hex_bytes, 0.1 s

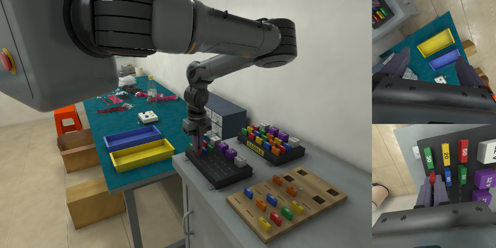R 28 476 770, 0 100 0, 90 0 44, 9. L -253 135 902, 0 100 0, -97 0 24, 94. Base. Camera 550, -1 44 90, 100 3 0

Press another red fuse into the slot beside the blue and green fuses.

802802834800800800FFB800800800800800800000800800800
